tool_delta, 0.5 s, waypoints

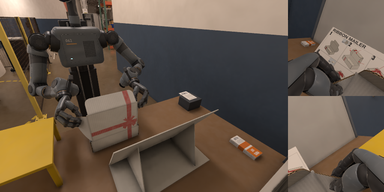R -267 370 434, 82 50 -28, -32 0 -95, 0, tips 16 40 124, 24 54 125, 6 54 124, -13 54 121. L -24 371 568, -22 49 -84, -97 -1 25, 0, tips 17 -39 123, 24 -54 124, 6 -52 125, -13 -50 120. Base. Camera 563, 1 50 87, 100 -2 0

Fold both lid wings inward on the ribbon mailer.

R503478510481501511500t503519493i499487495m500495498r500497499 L502522511518501490500t502482493i499510496m500507496r500501500 B500500500
